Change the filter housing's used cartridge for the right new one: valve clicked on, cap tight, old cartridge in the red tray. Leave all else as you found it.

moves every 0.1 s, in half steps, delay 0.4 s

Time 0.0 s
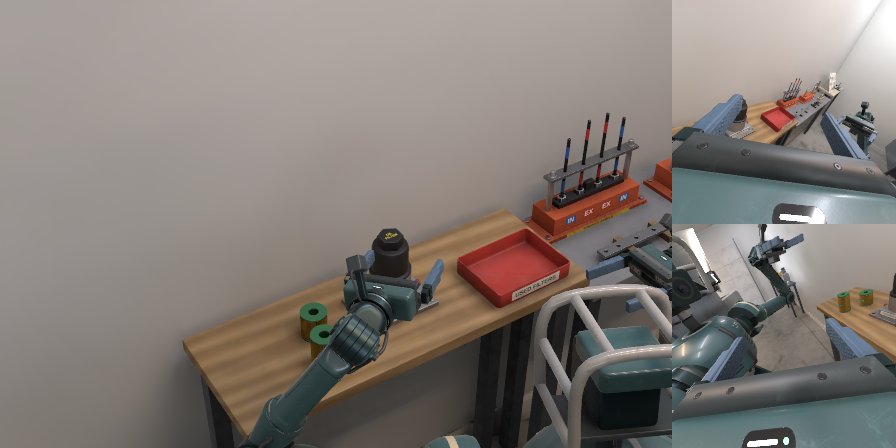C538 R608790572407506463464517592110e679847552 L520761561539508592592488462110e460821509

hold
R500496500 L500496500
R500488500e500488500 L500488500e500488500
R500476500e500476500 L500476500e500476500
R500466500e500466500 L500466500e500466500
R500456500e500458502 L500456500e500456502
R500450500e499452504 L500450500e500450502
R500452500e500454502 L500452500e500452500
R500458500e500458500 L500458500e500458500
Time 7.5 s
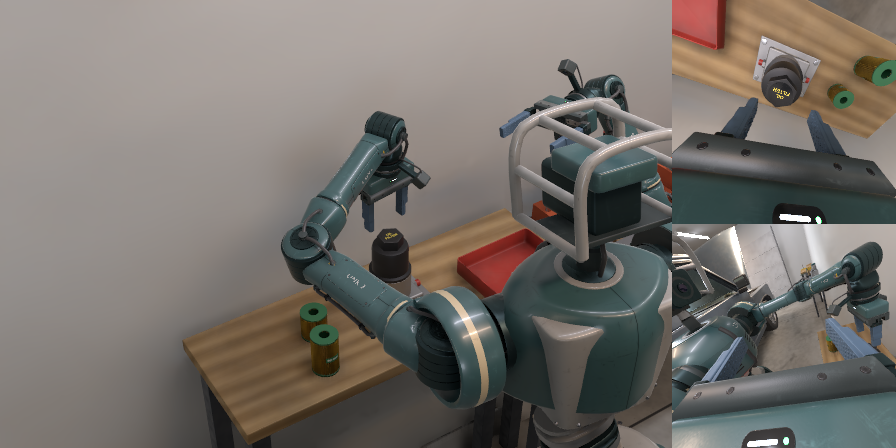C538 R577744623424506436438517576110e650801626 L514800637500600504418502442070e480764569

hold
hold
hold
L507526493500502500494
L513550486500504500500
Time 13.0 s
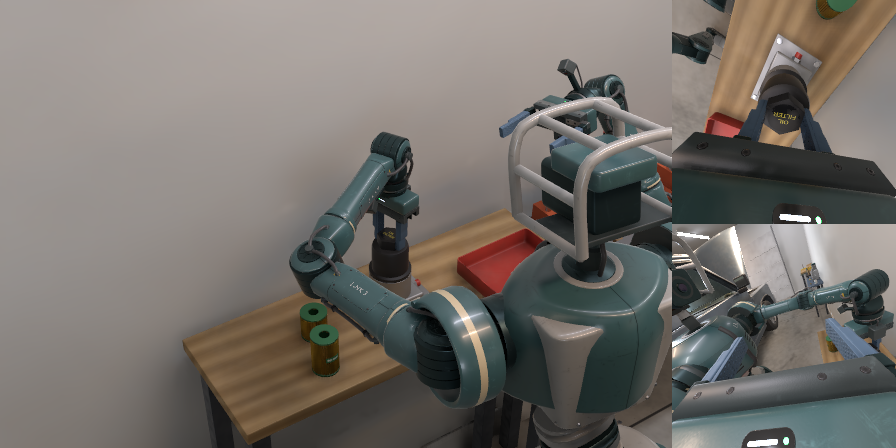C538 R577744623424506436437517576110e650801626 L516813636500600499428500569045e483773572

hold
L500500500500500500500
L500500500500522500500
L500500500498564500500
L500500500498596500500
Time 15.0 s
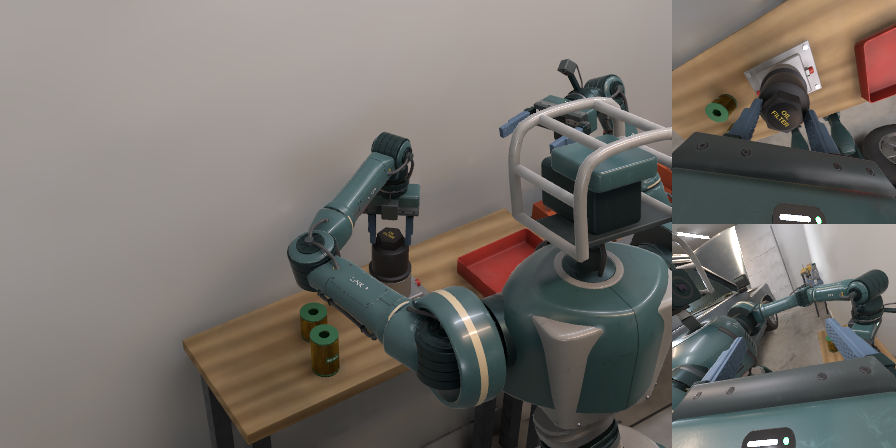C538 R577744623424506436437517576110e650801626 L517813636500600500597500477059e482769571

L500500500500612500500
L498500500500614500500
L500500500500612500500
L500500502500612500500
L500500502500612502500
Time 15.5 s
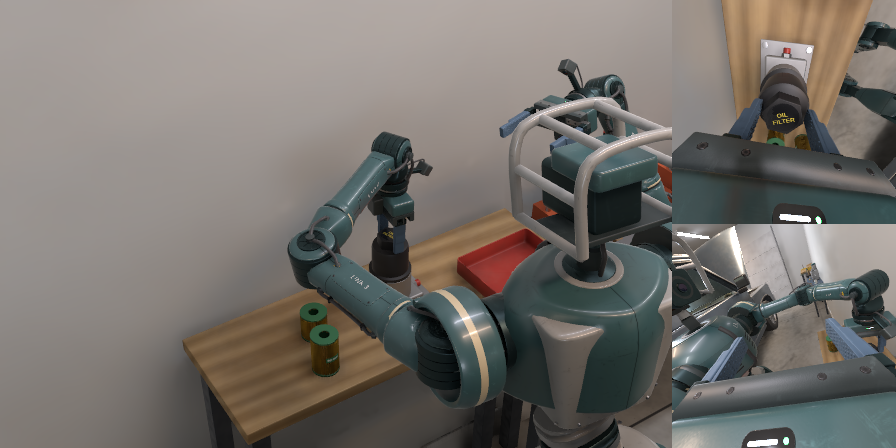C538 R577744623424506436437517576110e650801626 L517813637500600500529500404059e482768571

L500500500500612502500
L500500500498598500500
L500500500498576500500
L500500500500550500500
L500500500500528500500
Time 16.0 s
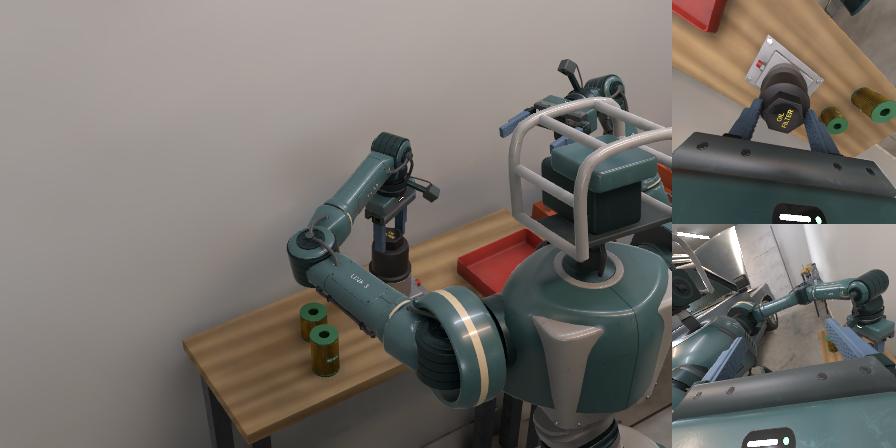C538 R577744623424506436437517576110e650801626 L517813637500600500432500427059e482767571

L500500500500514500500
hold
hold
L500500500500498500460
L500500500500498500460
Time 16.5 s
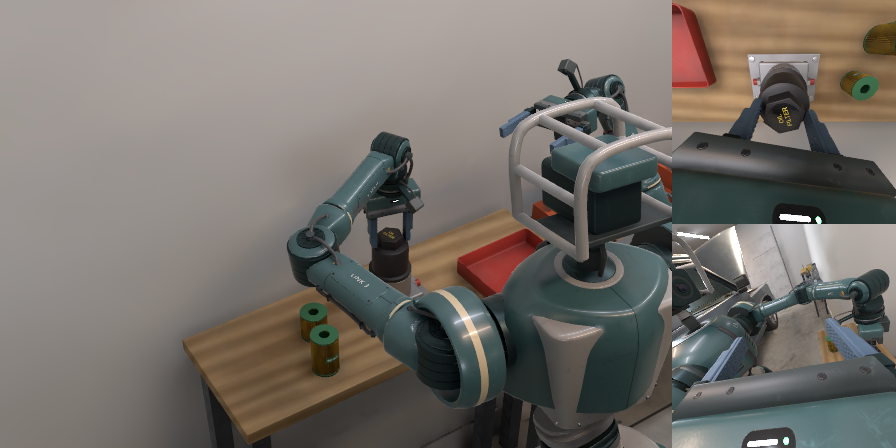C538 R577744623424506436437517576110e650801626 L517813637500600500404500471059e482766571

L500500500500500500460
L500500500500500500460
L500500500500494500490
L500500500500458500490
L500500500500418500490
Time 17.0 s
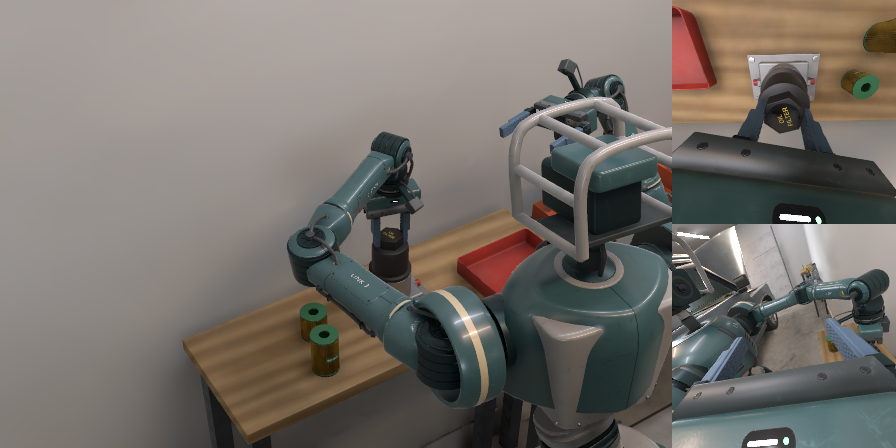C538 R577744623424506436437517576110e650801626 L517813637500600500404500472046e482766571

L500500500500396500500
L500500500500390500500
L500500500500388500500
L500500500502388500500
L500500500502388500500
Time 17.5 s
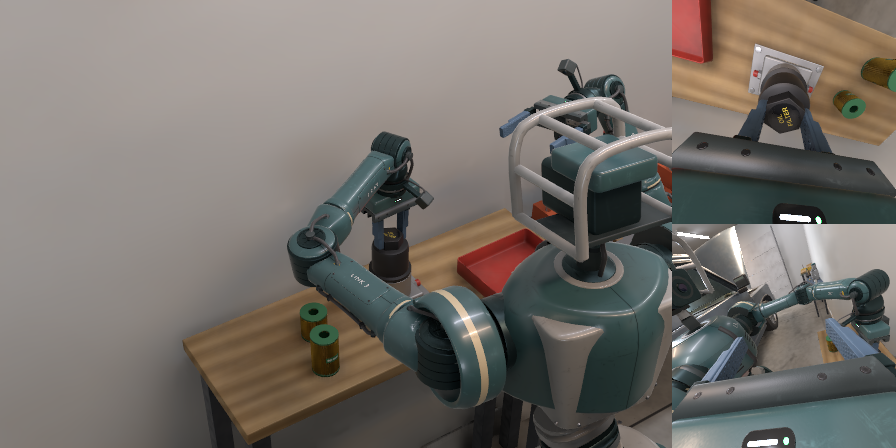C538 R577744623424506436437517576110e650801626 L517813637500600500423500437046e482766571

L500500500502386500500
L500500500502386500500
L500500500502388500500
L500500500502388500500
L500500500502388500500
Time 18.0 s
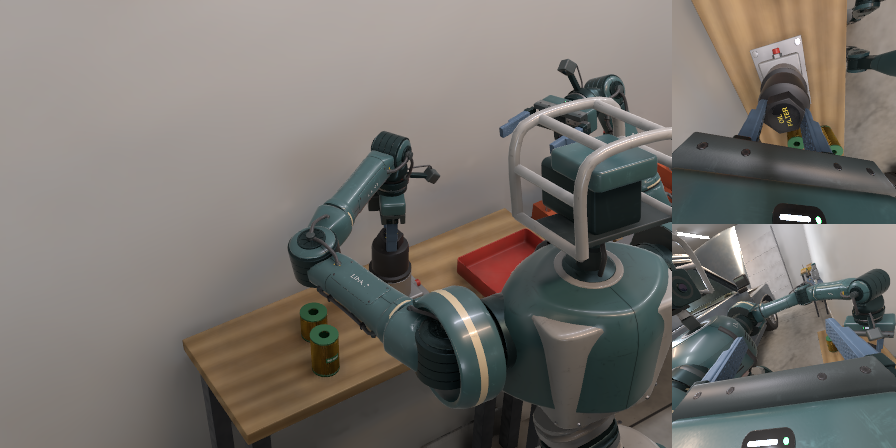C538 R577744623424506436437517576110e650801626 L517813637500600499516499401046e482767571

L500500500502388500500
L500500500502388500500
L500500500502386502500
L500500500502386502500
L500500500502386502500
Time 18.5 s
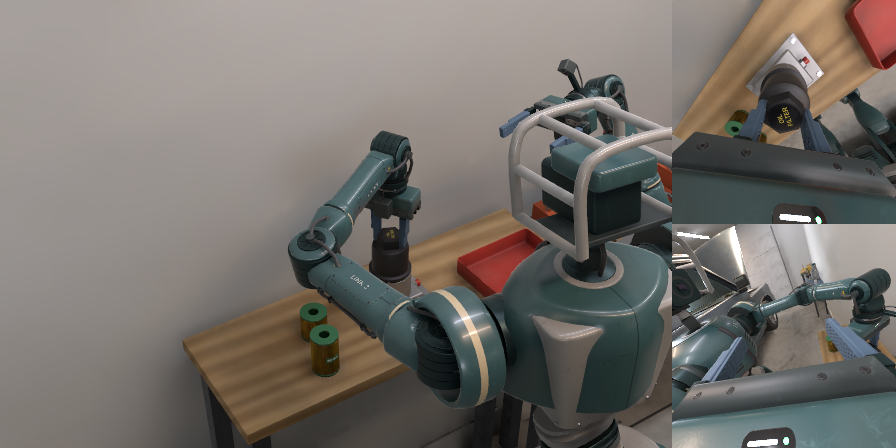C538 R577744623424506436437517576110e650801626 L517813637501600499593499464046e482768571

L500500500502388502500
L500500500502388502500
L500500500502388502500
L500500500502386502500
L500500500500388502500e504510503
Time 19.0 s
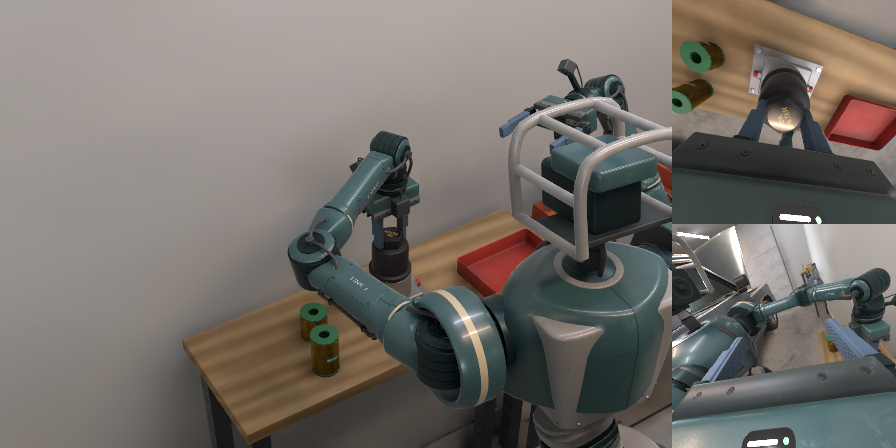C538 R577744623424506436437517576110e650801626 L517812637501600499577500563046e482769571

L500500500500388502500
L500500500500392502500
L500500500500412502500
L500500500500438500500
L500500500500462500500
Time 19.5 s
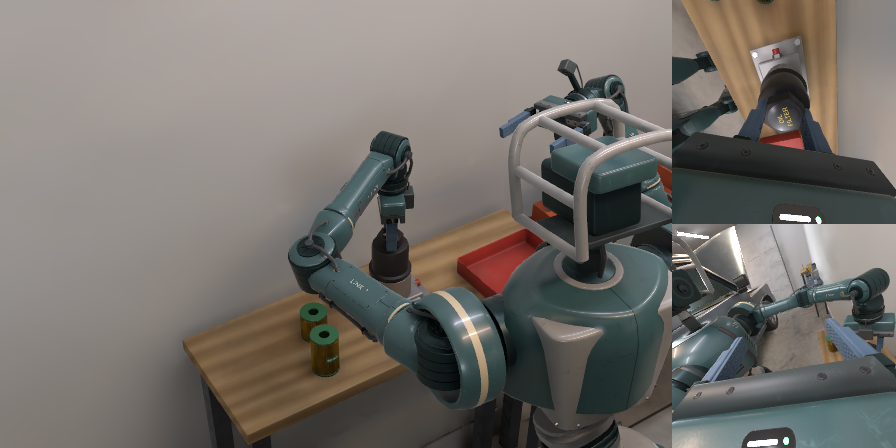C538 R577744623424507436437517576110e650801626 L517812637501600500485500599046e483771572

L500500500500478500500
hold
hold
hold
L500500500500500500514
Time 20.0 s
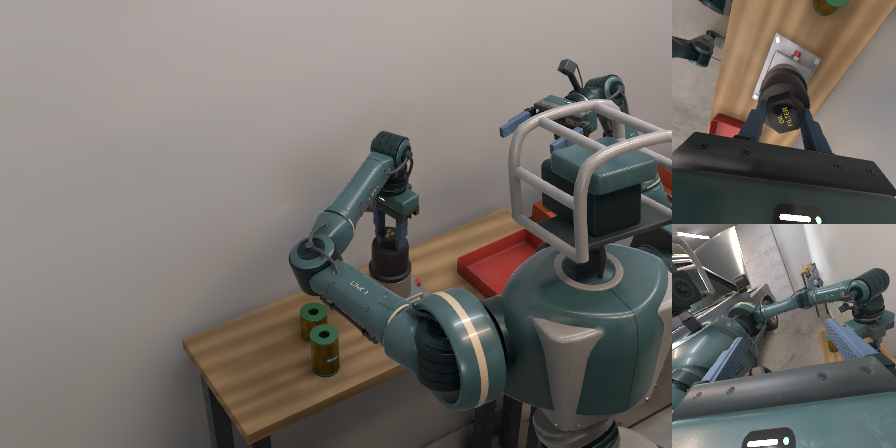C538 R577744623424506436437517576110e650802627 L517812637500600500430500571046e483772572

hold
hold
hold
L500500500500522502500
L500500500500564502500
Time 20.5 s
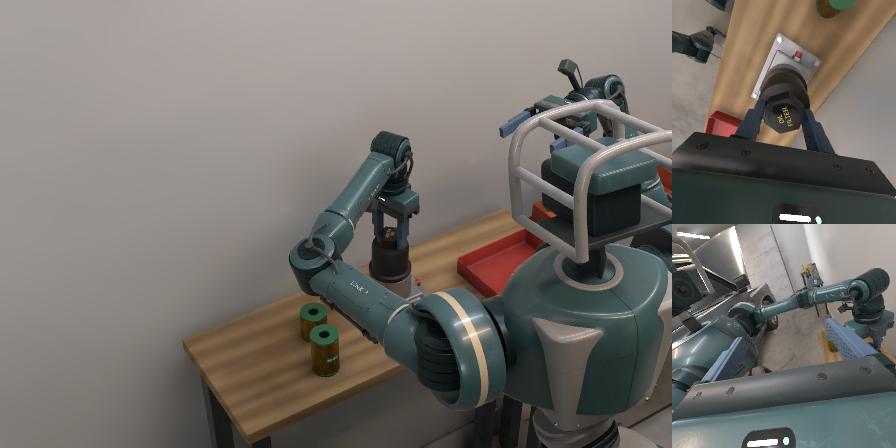C538 R577744623424506436437517576110e650802627 L517812637500600500428500570055e483772572

L500500500500594500500
L500500500500606500500
L500500500500612500500
L500500500500614500500
L500500500500612500500
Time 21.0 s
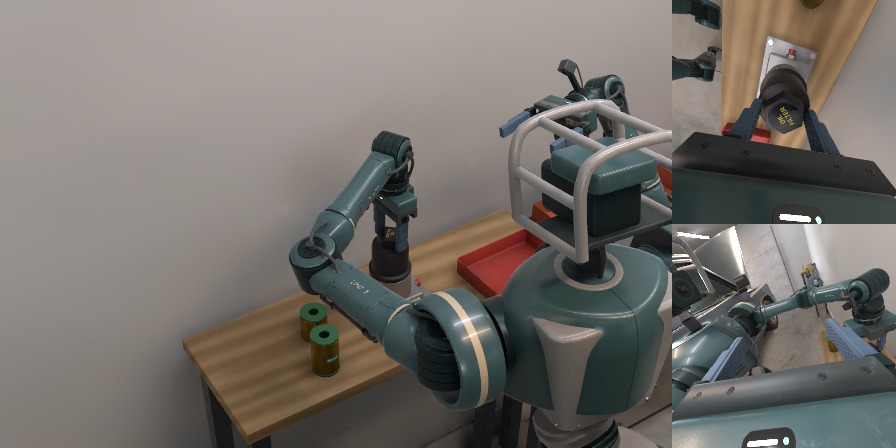C538 R577744623424506436437517576110e650802627 L517812637500600500453500588060e483771572

L500498500500612502500
L500498500500614502500
L500500500498612500500
L500502500498612500500
L500500500500612500500
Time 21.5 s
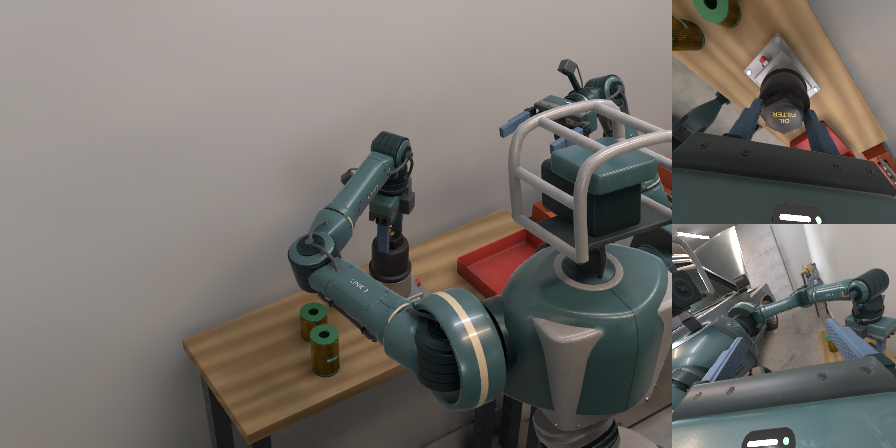C538 R577744623424506436437517576110e650802627 L517812637500600500552500586060e482770571

L500500500500612500500
L500500500500612500500
L500500500500612500500
L500500500500614500500
L500500500500612502500
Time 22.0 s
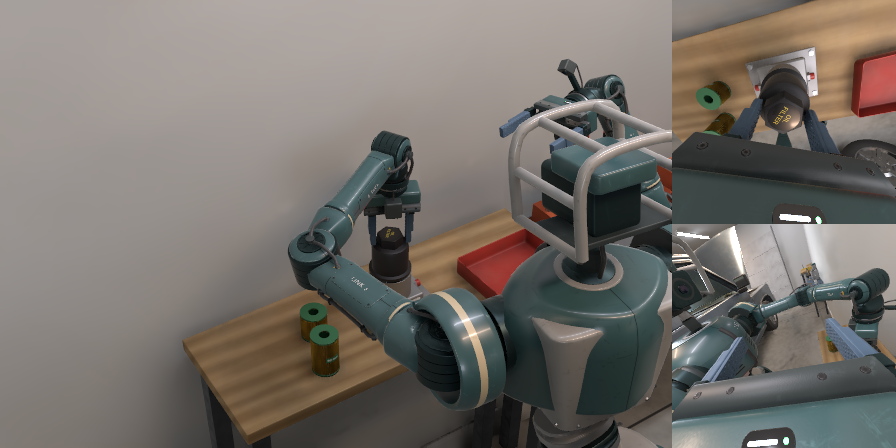C538 R577744623424506436437517576110e650802627 L517812637500600500600500498060e482769571

L500500500500612502500
L500500500500612500500
L500500500498612500500
L500500500498612500500
L500500500500612500500
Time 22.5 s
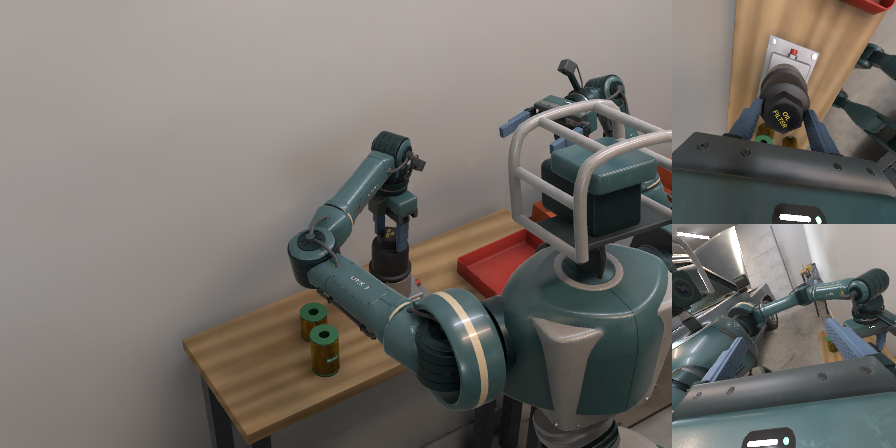C538 R577744623424506436437517576110e650802627 L517812637500600500548500412060e482768571

L500500502500614500500
L500500500500612500500
L500500500500598500500
L500500500500574502500
L500500500500550502500
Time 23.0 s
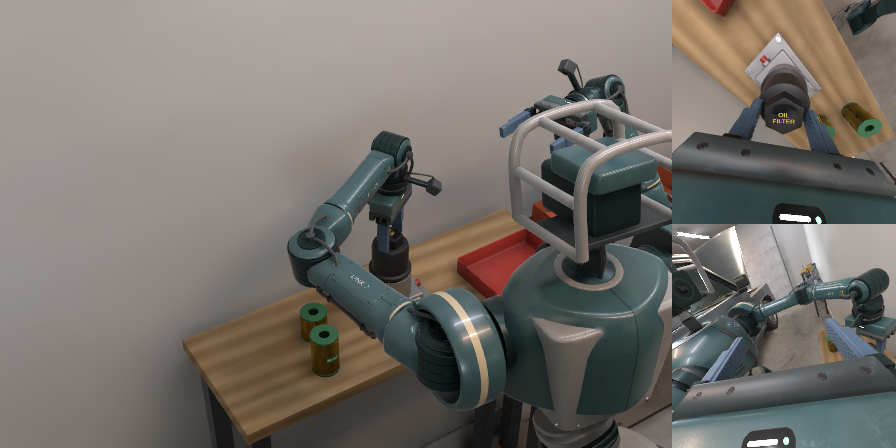C538 R577744623424506436437517576110e650802627 L517812637500600500448500414060e482767571

L500500500500530500500
L500500500500514500500
hold
hold
L500498500500500500460
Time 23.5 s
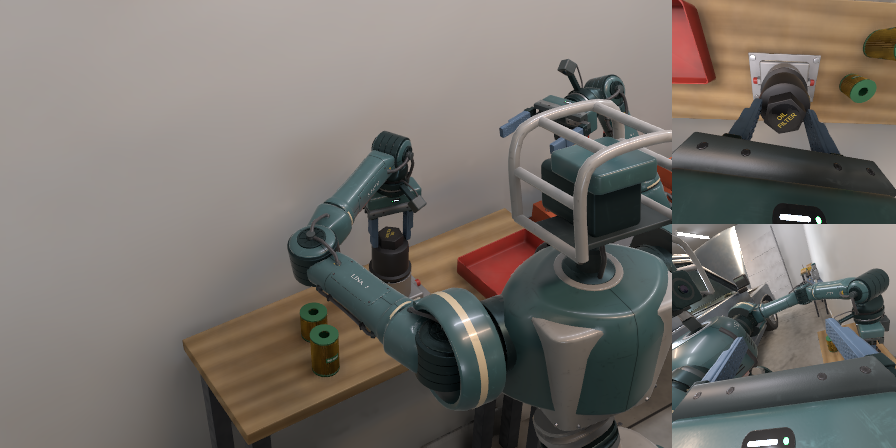C538 R577744623424506436437517576110e650802627 L517812637500600500405500469060e482766571

L500498500500500500460
L500500500500500500460
L500500500500500500460
L500500502500500500490
L500500500500500500490
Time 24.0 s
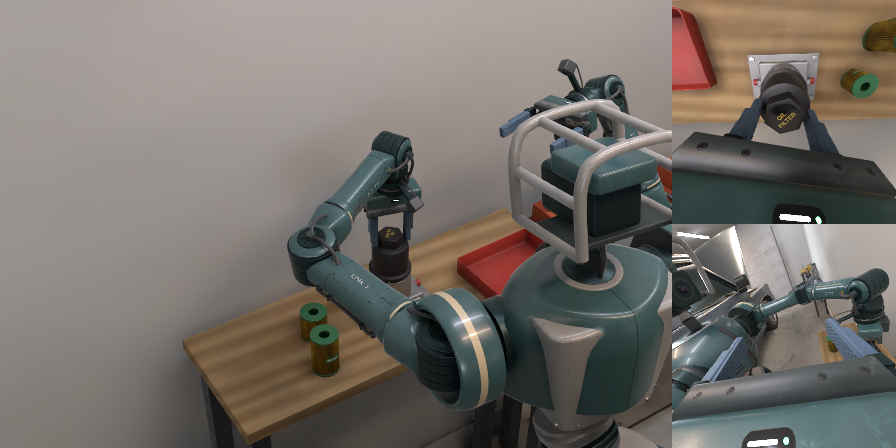C538 R577744623424506436437517576110e650802627 L517812637500600500404500473053e482766571

L500500500500492500490
L500500500500456500500
L500500502500418498500
L500500502500398498500
L500500502500390498500
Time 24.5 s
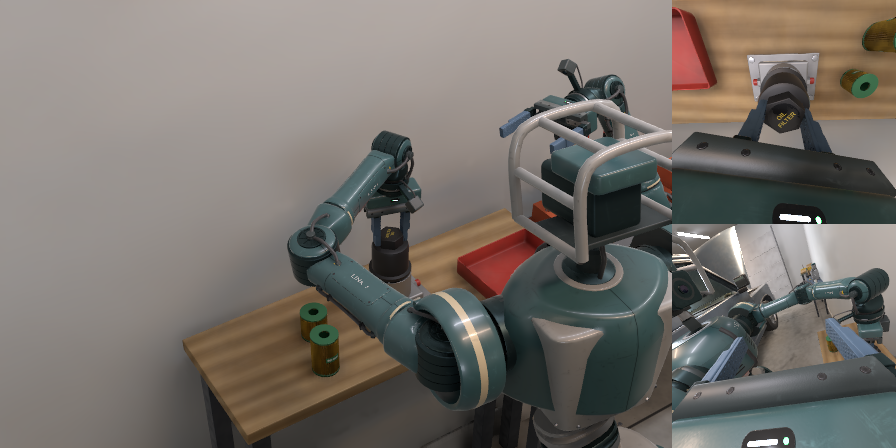C538 R577744623424506436437517576110e650802627 L517812637500600500404500472046e482766571

L500500500502388498500
L500500500502386498500
L500500500502388498500
L500500500502388498500
L500500500504388501500
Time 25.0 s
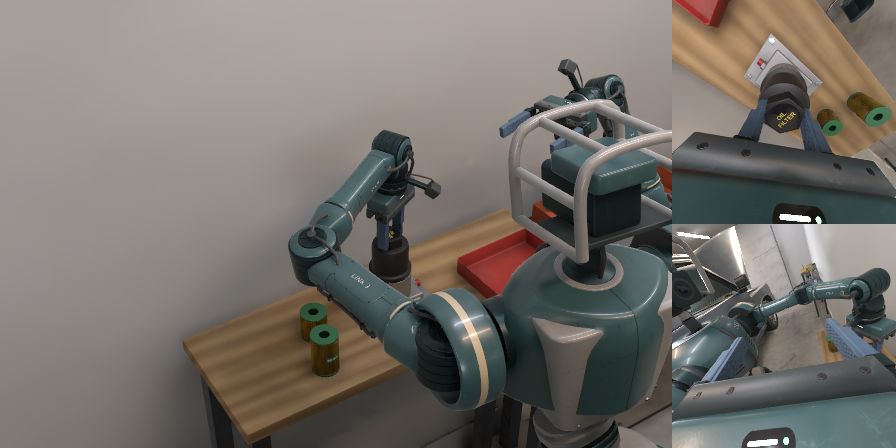C538 R577744623424506436437517576110e650802627 L517812637500600499455499411046e482766571

L500500500504388501500
L500500500504388501500
L500500500504388501500
L500500500504388501500
L500500500504386503500
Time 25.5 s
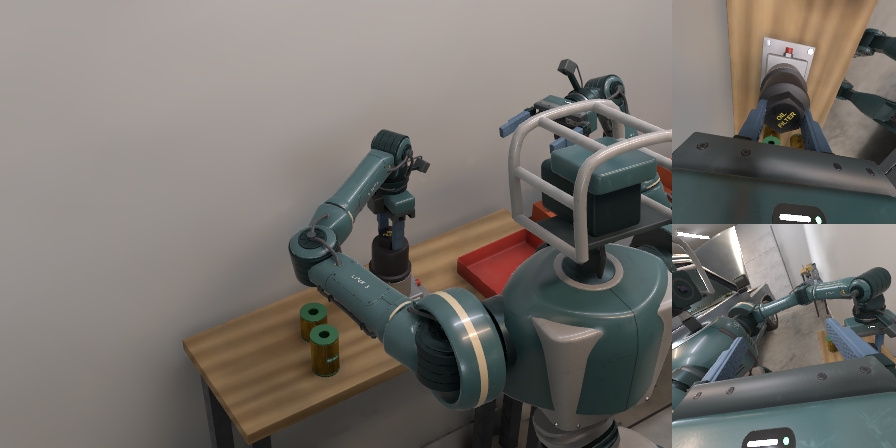C538 R577744623424506436437517576110e650802627 L517812637500600499555499416046e482767572

L500500500504388503500
L500500500504388503500
L500500500502388502500
L502500500502388502500e504512503
L502500500502386502500
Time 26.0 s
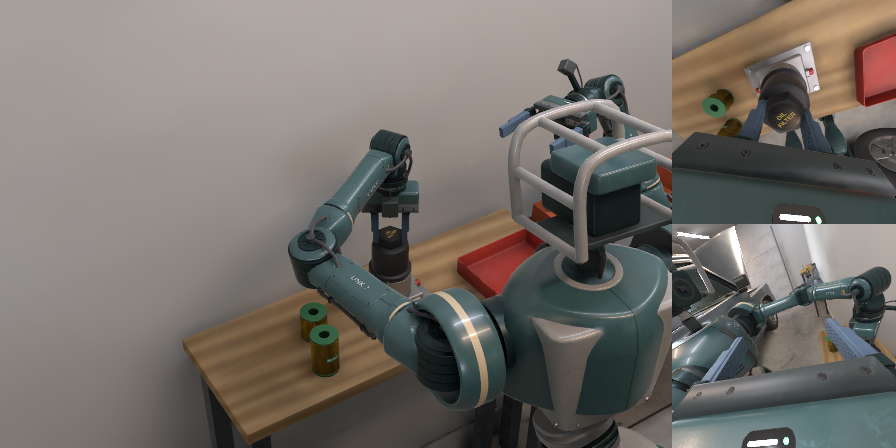C538 R577744623424506436437517576110e650802627 L517812637501600499600499505046e482768572

L502500500500388502500
L502500500500388502500
L502500500500388502500
L502500500500388502500
L502500500500392502500
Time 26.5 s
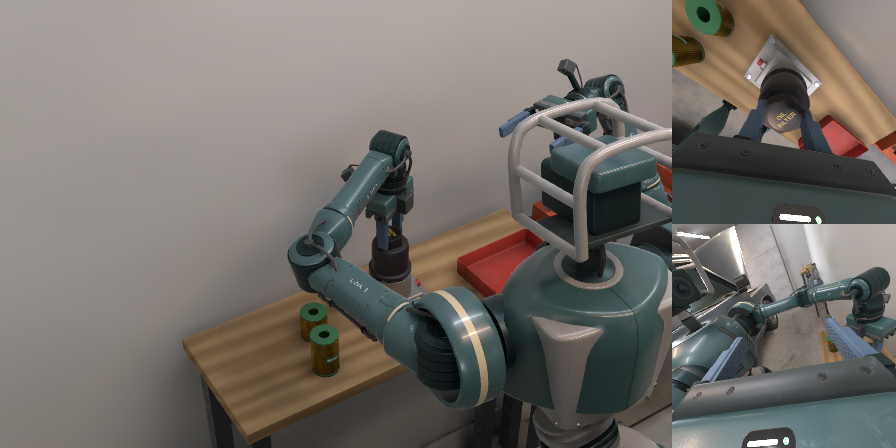C538 R577744623424506436437517576110e650801626 L517812637501600500545499589046e482770571

L502500500500412502500
L502500500500438502500
L502500500500462502500
L502500500500478500500
hold
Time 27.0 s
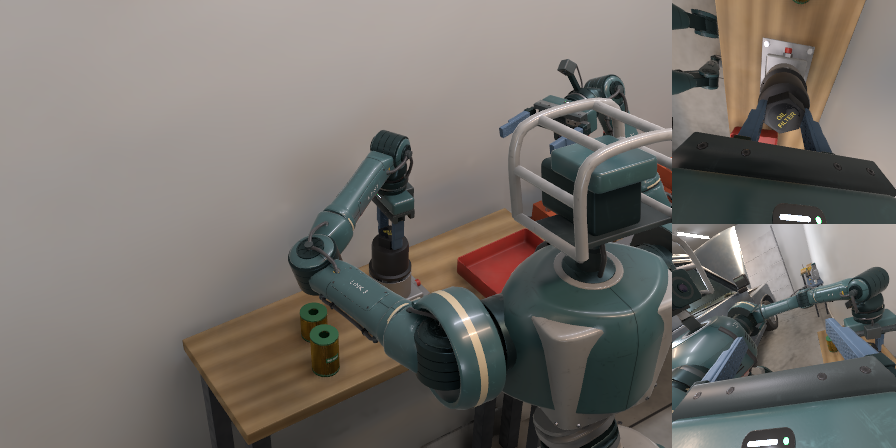C538 R577744623424506436437517576110e650801626 L517812637501600500449500586045e483771572

hold
L502500500500500500514
hold
hold
hold
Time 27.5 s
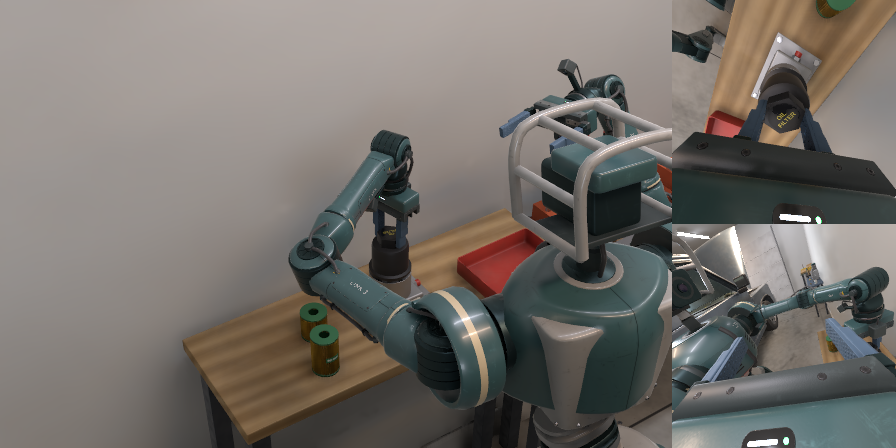C538 R577744623424506436437517576110e650801626 L517812637500600500428500569045e483772572

L498500500500508500500
L500500500500544502500
L500500500500580502500
L500500500498600500500
L498500500498606500500
